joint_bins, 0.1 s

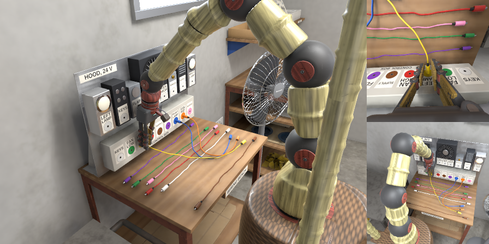R joints -2 10 28 96 -1 31 3, 631 19 91, 23 0 -97, 1 100 0, 19. Torso joints 169. Camera -63 692 679, 53 -71 -47, -81 -58 -4

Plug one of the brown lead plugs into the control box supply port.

128 121 127 134 128 130 128 37 128
